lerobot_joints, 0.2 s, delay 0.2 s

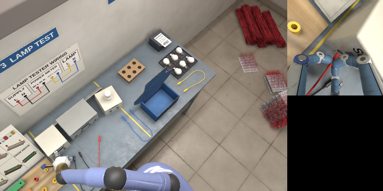R joints -56 44 -4 90 125 -34 -23, 526 419 41, 62 1 -78, 40 -86 31, 6, tips 0 -15 133, 3 1 125, -12 7 132. Torso joints 457. Base. Camera 92 230 1437, 33 -29 -90, -54 -84 7
{"j1.pos": -56.2, "j2.pos": 43.9, "j3.pos": -4.0, "j4.pos": 89.9, "j5.pos": 124.9, "j6.pos": -33.7, "j7.pos": -22.8, "grip.pos": 4, "thumb_x.pos": 0.0, "thumb_y.pos": -15.2, "thumb_z.pos": 132.6, "index_x.pos": 3.4, "index_y.pos": 1.4, "index_z.pos": 125.2, "middle_x.pos": -12.3, "middle_y.pos": 7.0, "middle_z.pos": 132.2, "t1.pos": 456.8, "forward.pos": 0.0, "left.pos": 0.0, "turn_left.pos": 0.0}

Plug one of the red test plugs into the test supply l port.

{"j1.pos": -75.8, "j2.pos": 45.4, "j3.pos": -27.0, "j4.pos": 102.8, "j5.pos": 91.5, "j6.pos": -18.6, "j7.pos": 15.4, "grip.pos": 11, "thumb_x.pos": 0.0, "thumb_y.pos": -18.6, "thumb_z.pos": 132.6, "index_x.pos": 10.1, "index_y.pos": 5.3, "index_z.pos": 127.9, "middle_x.pos": -15.7, "middle_y.pos": 9.3, "middle_z.pos": 132.2, "t1.pos": 456.6, "forward.pos": 0.1, "left.pos": 0.1, "turn_left.pos": 0.0}
